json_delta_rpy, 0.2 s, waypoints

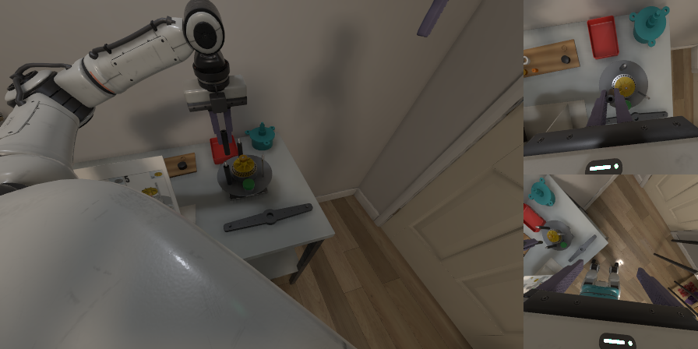R 439 -30 1335, 0 0 -100, 0 -100 0, 128. L 415 373 1057, 11 14 -98, 77 -63 0, 17. Base. Head 35 48. Camera 135 45 1364, 55 38 -74, 57 -82 0

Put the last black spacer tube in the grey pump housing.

{"right": {"position": {"x": -0.2, "y": -0.4, "z": 0.1}, "rotation": {"roll": 0.1, "pitch": 0.1, "yaw": 0.0}}, "left": {"position": {"x": 31.6, "y": -50.8, "z": 6.9}, "rotation": {"roll": 0.0, "pitch": 0.1, "yaw": -0.4}, "grip": 0.07}, "head": {"pan": -0.1, "tilt": -0.1}}
